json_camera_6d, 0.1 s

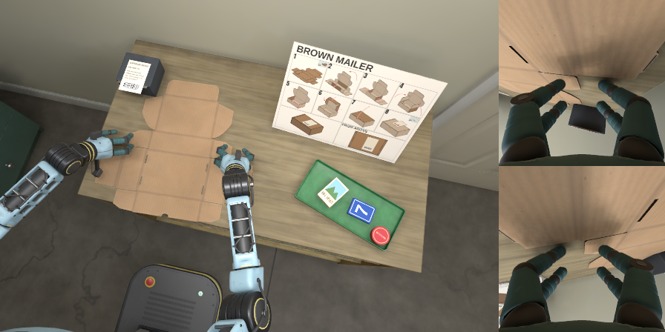R -51 -38 1039, -8 -41 91, -97 -20 -17, 45, tips 18 -30 130, 19 31 131, -19 31 131, -19 -31 131. L -417 -87 1053, 34 -32 88, -93 -22 28, 45, tips 18 30 131, 19 -31 131, -19 -31 131, -19 31 131. Base. Camera 1840, 0 -27 -96
{"right": {"position": [-0.051, -0.038, 1.039], "rotation": [-0.248, 0.890, 0.384, -0.966, -0.196, -0.169], "gripper": 0.045, "thumb": [0.018, -0.030, 0.130], "index": [0.019, 0.031, 0.131], "middle": [-0.019, 0.031, 0.131], "ring": [-0.019, -0.031, 0.131]}, "left": {"position": [-0.417, -0.087, 1.053], "rotation": [-0.104, 0.922, 0.373, -0.933, -0.221, 0.284], "gripper": 0.045, "thumb": [0.018, 0.030, 0.131], "index": [0.019, -0.031, 0.131], "middle": [-0.019, -0.031, 0.131], "ring": [-0.019, 0.031, 0.131]}, "base": [0.000, 0.000, 0.000]}

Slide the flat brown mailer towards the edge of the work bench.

{"right": {"position": [-0.055, -0.009, 1.034], "rotation": [-0.251, 0.894, 0.370, -0.965, -0.199, -0.171], "gripper": 0.046, "thumb": [0.019, -0.031, 0.132], "index": [0.019, 0.031, 0.131], "middle": [-0.019, 0.031, 0.131], "ring": [-0.019, -0.031, 0.131]}, "left": {"position": [-0.422, -0.065, 1.049], "rotation": [-0.101, 0.925, 0.366, -0.933, -0.216, 0.288], "gripper": 0.047, "thumb": [0.019, 0.031, 0.130], "index": [0.019, -0.032, 0.131], "middle": [-0.019, -0.032, 0.131], "ring": [-0.019, 0.032, 0.131]}, "base": [0.000, 0.000, 0.000]}
